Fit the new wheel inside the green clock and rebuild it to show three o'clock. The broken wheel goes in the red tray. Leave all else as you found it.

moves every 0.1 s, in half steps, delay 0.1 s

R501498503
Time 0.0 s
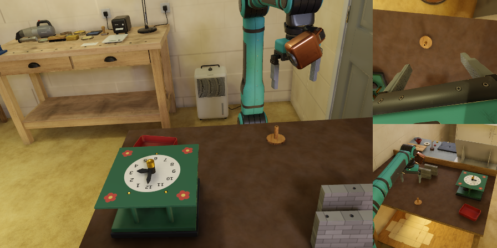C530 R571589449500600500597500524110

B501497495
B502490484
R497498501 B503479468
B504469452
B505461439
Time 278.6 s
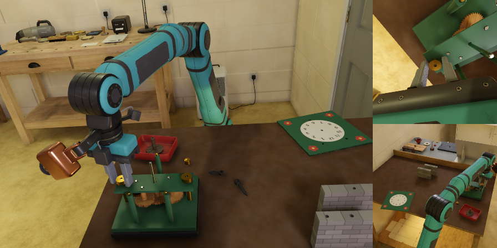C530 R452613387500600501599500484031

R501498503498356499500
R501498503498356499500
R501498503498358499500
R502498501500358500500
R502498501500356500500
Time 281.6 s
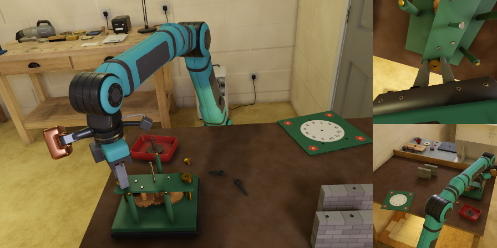C530 R452614387501600500531500405024

R500498500500618500500
R499498502500608500500
R499498502500604500500
R499498502500602500500
R499498502500600500500
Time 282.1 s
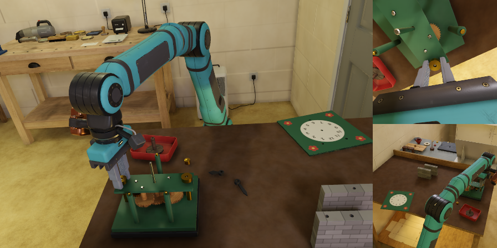C530 R452614386500600500453500412024

R499498502500600500500
R499498502500600500500
R499498502500602500500
R501498503500602500500
R501498503500602500500
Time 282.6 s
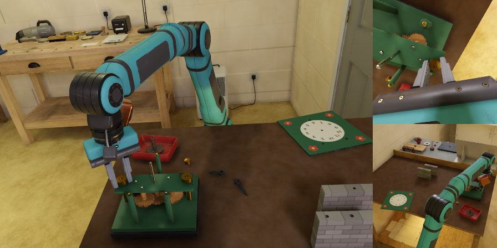C530 R452614386500600499406500465024

R501498503500470500500
hold
hold
hold
hold
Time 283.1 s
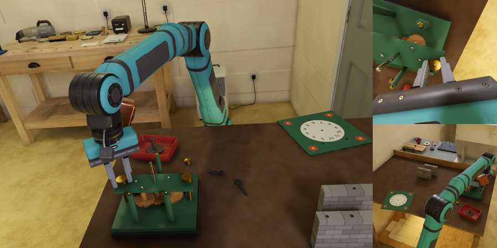C530 R452614387500600500411500454024

R502496501499496502511
hold
hold
hold
hold
hold
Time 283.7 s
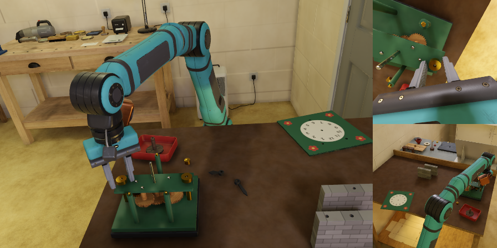C530 R452614386500600499412499453035

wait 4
R506468502497486501489
R511442506494468504500
R532430519490440509500
R559432539487416515500
R588456557485398520500
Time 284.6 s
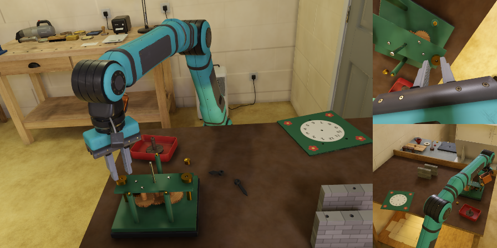C530 R456605389497600495428494431024

R604482567487388527500
R615492572487386532500
R620496576490384535500
R621496579494386538500
R621496579497386541500
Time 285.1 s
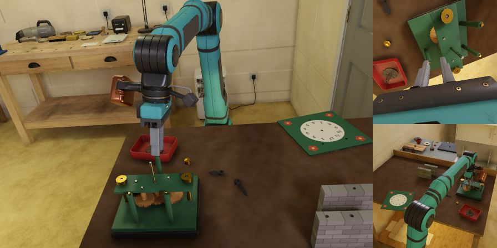C530 R479603403486597479504480402024

R621496579500388544500
R619494578501390549500
R619494578504392552500
R619494578505394554500
R619494578508396558500
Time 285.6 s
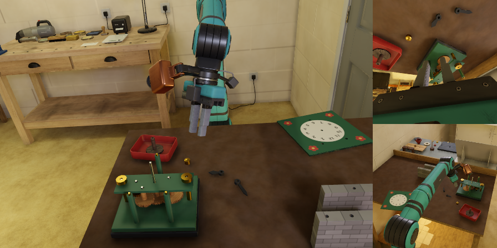C530 R504602418474590465577497436024

R619496578509398560500
R619494578513400563500
R621494579514402566500
R621494579517406569500
R621494579520408574500
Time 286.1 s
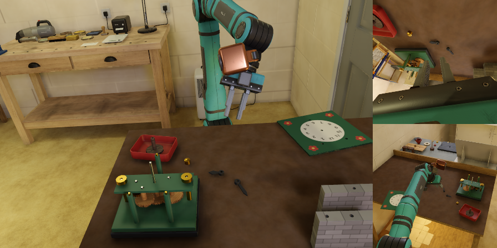C530 R529601434465579450591542502024

R619494578521412577500
R619494578524414580500
R619494578526418580500
R621492579526420585500
R621492579528424587500
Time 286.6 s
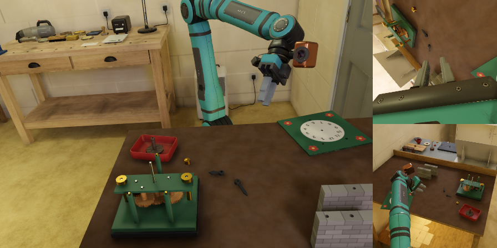C530 R554600450457566438536576555024

R621492579531428590500
R621492580532432593500
R621494579534436594500
R621494579535440596500
R618498575537444599500
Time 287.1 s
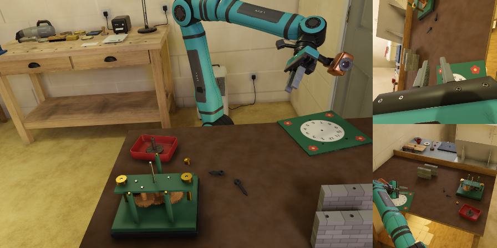C530 R579599466452550428456557569024

R611506573536448601500
R604516568537452603500
R593526563538456606500
R587538556540462608500
R576548549540466608500
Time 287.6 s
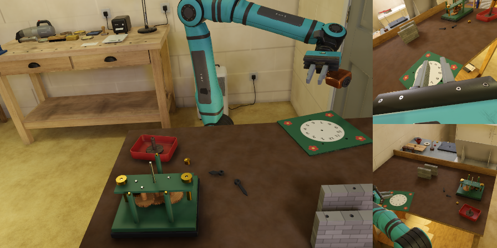C530 R600603480448533421415488551024

R568560544539470610500
R555572537541474611500
R546582532541478611500
R535594527543484611500
R527602520541488611500
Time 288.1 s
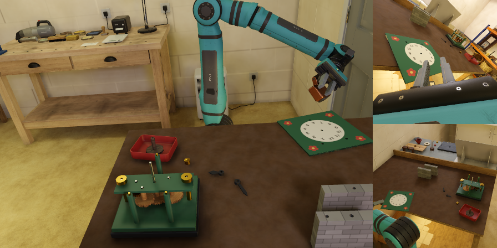C530 R612618487446514417447418521024

R516604514540492602500
R509594510534496587500
R503564505523498558500
R501532504
hold
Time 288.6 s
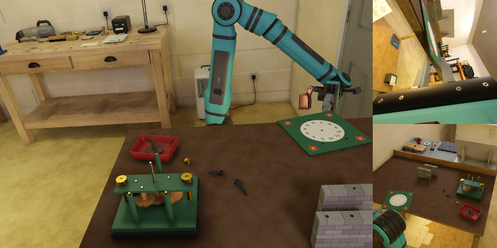C530 R614635489445500416499400500024

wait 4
R497498501
hold
R496498501
hold
hold
hold
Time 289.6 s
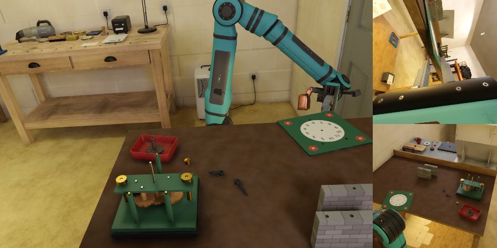C530 R614636489445501416500400500024

R489498488
R479498474
R471496461
R467496459500502500500
R473496466
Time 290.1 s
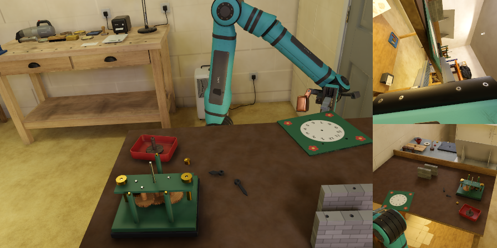C530 R610635482445500417500400500024

R479498474
R488498485
hold
hold
R497498501500500500476
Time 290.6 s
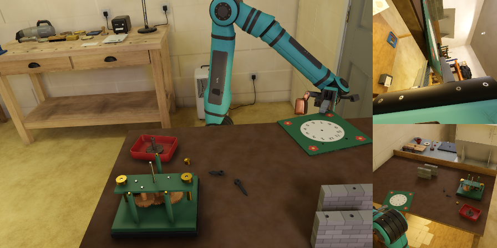C530 R608636479444501417500400500024

hold
hold
hold
hold
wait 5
R497466501
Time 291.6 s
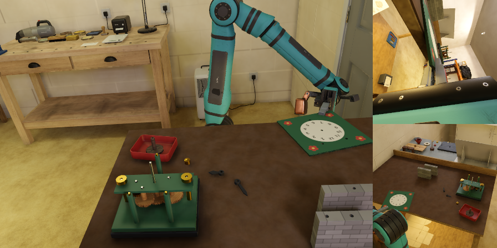C530 R608635479444500417500400500004

R496432501500502500500
R488392498498504499500
R481370494498506499500
R467362485
R455364477497506501500
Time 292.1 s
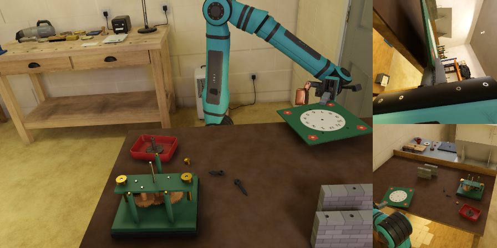C530 R606619478443501418499400499004

R437374466497506501500
R422386457497508501500
R408404448497508501500
R395422442497508501500
R386442437497508501500
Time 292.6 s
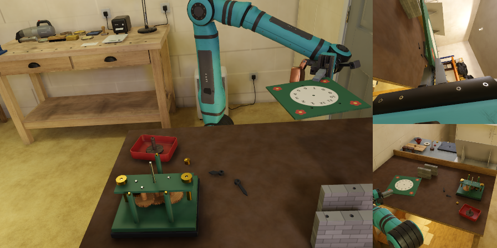C530 R592596470439501421500400499004

R381460433498506499500
R378476430498506499500
R376486429498506499500
R375494426497506501500
R374498428497506501500
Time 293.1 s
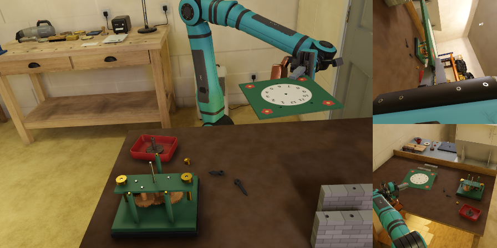C530 R567589455435501424499400499004

R374500428500506500500
R374500428500506500500
R375500426500506500500
R375500426498506499500
R375500426498506499500
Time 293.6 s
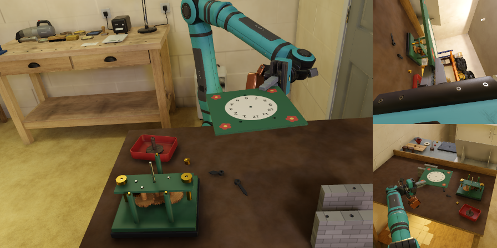C530 R541589439432501427500400499004

R375500426498506499500
R375500426500506500500
R375500426500506500500
R375500426499506502500
R377500427497506501500
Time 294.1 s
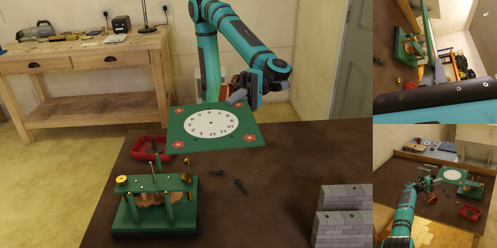C530 R516589424429501429499400499004

R375502426497506501500
R378504430498506499500
R390520438500506500500
R412536449500506500500
R444548466
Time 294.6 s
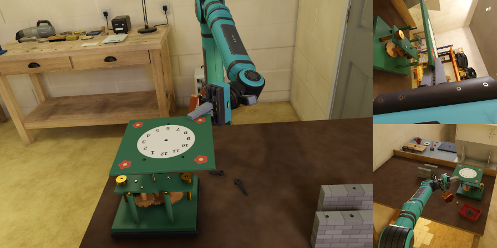C530 R491590409427501432500400500004

R472546484
R491532497498502499500
R499514502
hold
hold
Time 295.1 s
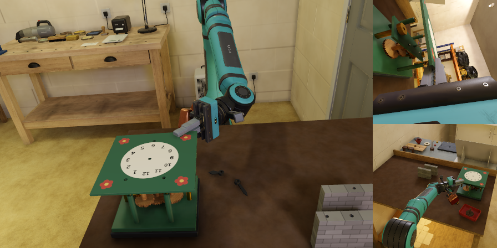C530 R486597406425501433499400500004

hold
R499498502499500502500
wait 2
R499498502
R499502502
R499508502497500501500
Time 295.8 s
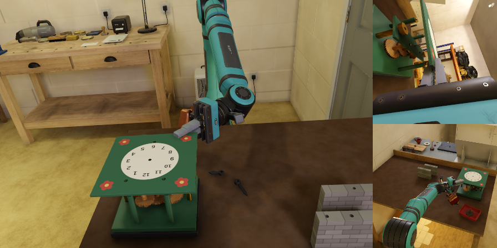C530 R486598406425500433500400500004

R499510502
R501512503
R501512503
R501512503
R499510502
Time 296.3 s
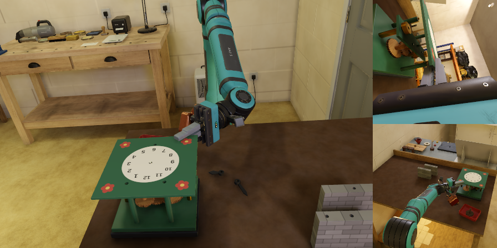C530 R486601406425500433500400500004

R499510502
R499510502
R499510502
R499512502
R499512502
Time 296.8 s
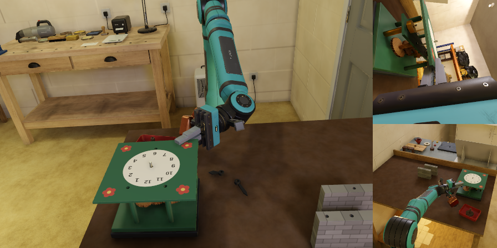C530 R486603406425500433500400500004

R499512502
R499510502
R501510503
R501508503
hold
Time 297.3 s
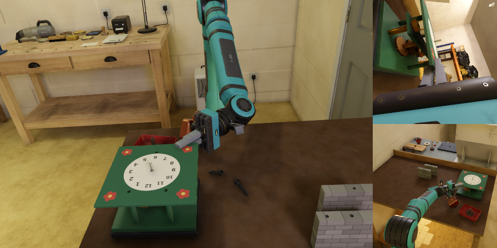C530 R486606406425500433500400500004

R499500502
hold
R499498502500500500500
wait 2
R499498502500500500518
hold
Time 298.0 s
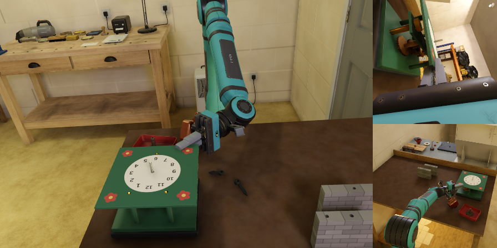C530 R486607406425500433500400500006

hold
hold
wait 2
R519498519
R539498536
R557496555
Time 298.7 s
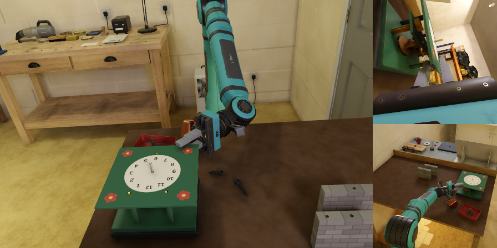C530 R488607408425500433500400500022

R562496561501500498509
R561496556499500496500
R553492549496502486500
R537486534489504458500
R521478518480508428500
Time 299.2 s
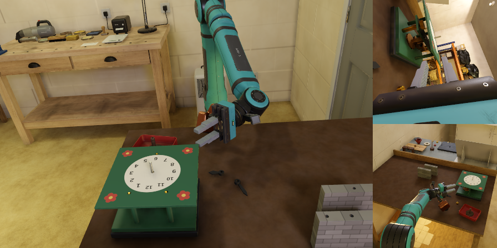C530 R500606419425507434488401504031

R513474500472514406500
R515480486471520398500
R521494475472528396500
R527508469474536396500
R529526470477544399500
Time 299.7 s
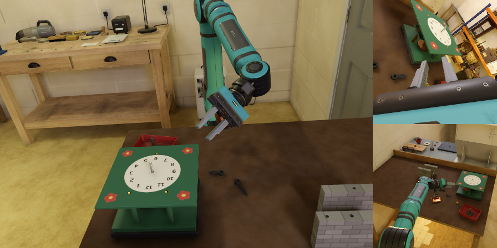C530 R504604415433547442429436530031

R528538473481550401500
R525546481483558406500
R521546488486564409500
R518546496491570413500
R515544499496574417500
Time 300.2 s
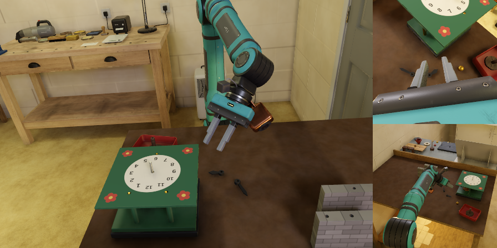C530 R509613411451577459425488565031

R516542503503580421500
R515544505508584427500
R515546507515588431500
R514548509519590437500
R511546510523588444500
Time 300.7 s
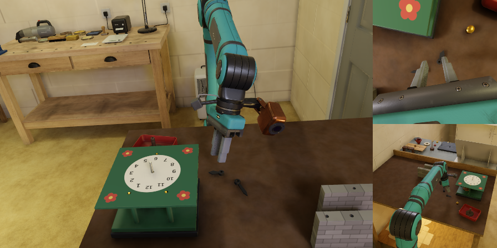C530 R512623412481597484477511597031

R509544510526582454500
R508530509521558469500
hold
hold
hold
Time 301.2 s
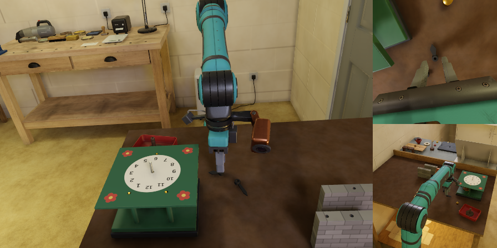C530 R513629413500600501517499599031

hold
hold
R500516500498500499500
R499532502498502499500
R499540502
R499534502
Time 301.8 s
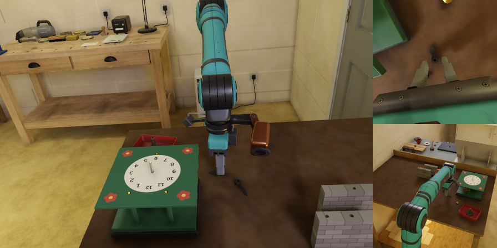C530 R513633413500600500517500599031

R499522502
hold
hold
R499498502500500500469
hold
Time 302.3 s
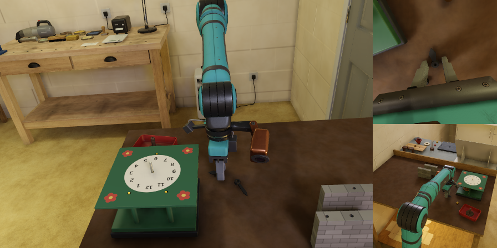C530 R513636413500600500517500598030

hold
hold
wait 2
R501468503
R501438503
R501408503
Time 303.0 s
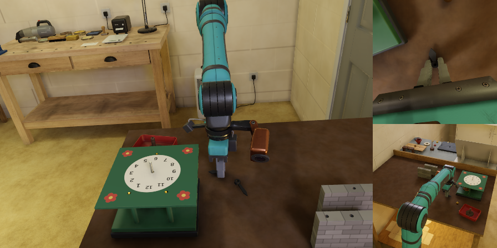C530 R513632413500600500517500598014

R499396502
R496384499500498500500
R489376494
R475372485500494500500
R456376473500492500500
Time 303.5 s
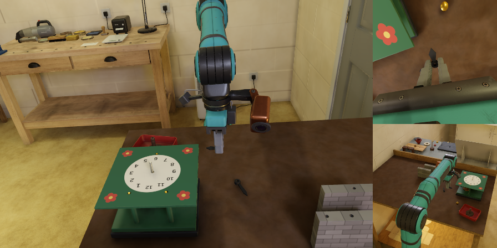C530 R512609412500600500516500599014

R430394456500492500500
R408416442500492500500
R391448430502492501500
R382472425502492501500
R379488421499492502500
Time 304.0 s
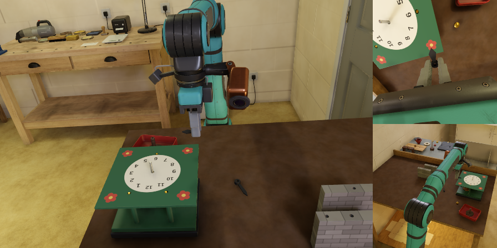C530 R494593400501600500510500599014

R379498421499494502500
R389506429499494502500
R408516442500494500500
R439526463
R468530481
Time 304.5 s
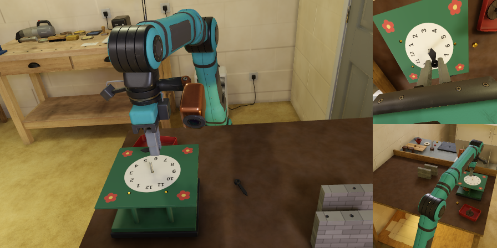C530 R473595386501600500506500600014

R489524494499498502500
hold
hold
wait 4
R504498501
hold
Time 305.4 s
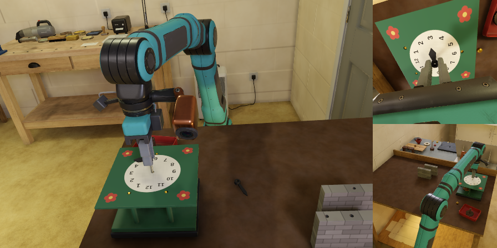C530 R471598385500600500505500600014

hold
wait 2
R501500503
R501504504
R501508504
R499510502
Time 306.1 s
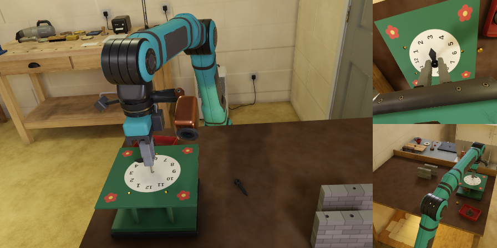C530 R472599385500600500505500600014

R499510502
R502512501
R501512503
R501512503
R501512503
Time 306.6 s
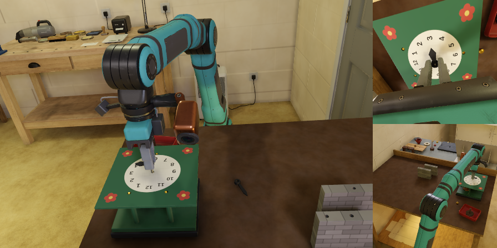C530 R472602385500600500505500600014

R501510503
R501510503
R501512503
R501512503
R501512503
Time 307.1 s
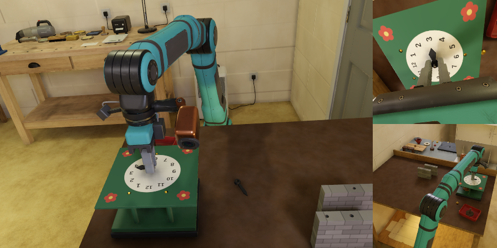C530 R472605385500600500505500600014

R502508501
hold
hold
hold
R501498503
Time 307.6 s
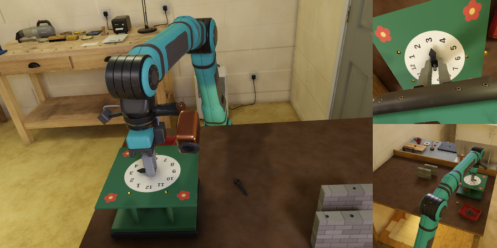C530 R472606385500600500505500600014

hold
R501498503498500499510
hold
hold
R499498502500500500500
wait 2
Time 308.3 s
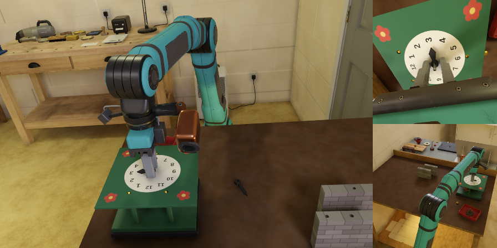C530 R472606385500600500505500600024

hold
R501468503
R503440503500502500506
R515418507500514500500
R532416513500526500500
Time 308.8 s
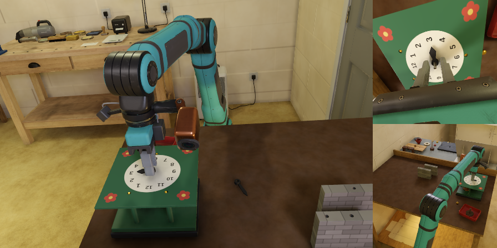C530 R472601385500600500506500600030

R563438521500538500500
R592462533500542500500
R615486541500546500500
R624498546500548500500
R626510544500552500500
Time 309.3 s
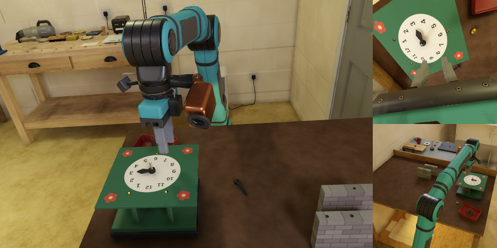C530 R487592391500600500532500595030

R626524544500554500500
R621542543500558500500
R611560539500562500500
R595580536498564499500
R579598529498564499500
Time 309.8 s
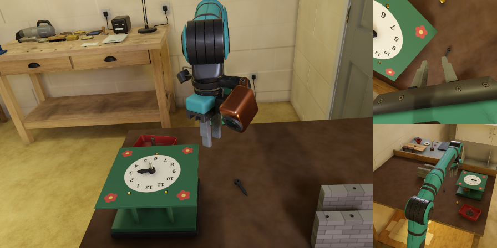C530 R512599399499600500567500574030

R559612524498560499500
R543620517501558498500
R525614513501550498500
R514596509500540500500
R504562506498524499500
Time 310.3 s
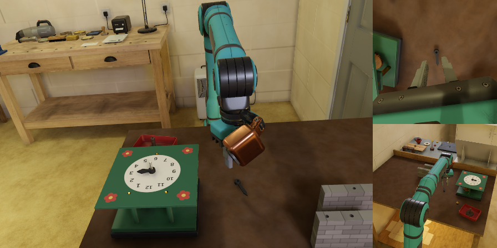C530 R523623402500600500592500540030

R501528503
hold
R499498502500500500500
hold
hold
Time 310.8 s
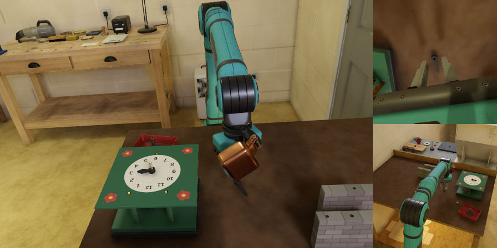C530 R523629403500600500594500533030

R499514502
R499530502
R499540502
R499536502
R499520502
